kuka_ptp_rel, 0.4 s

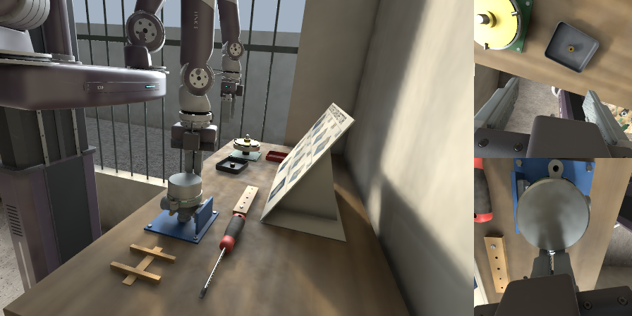R joints -31 54 -2 127 -1 0 108, 330 -25 90, 0 0 -100, -97 -25 0, 8. L joints 31 15 31 122 1 12 -23, 293 330 180, 0 0 -100, 15 -99 0, 90. Torso joints 849. Base. Camera 558 -514 325, -24 92 -32, 96 28 9

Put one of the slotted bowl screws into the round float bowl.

R: PTP_REL {A1 0.18, A2 0.31, A3 0.06, A4 -0.49, A5 3.35, A6 0.21, A7 3.34}
R: GRIP(0.0)
L: PTP_REL {A1 -0.05, A2 0.07, A3 -0.03, A4 -0.08, A5 -0.05, A6 0.07, A7 0.10}
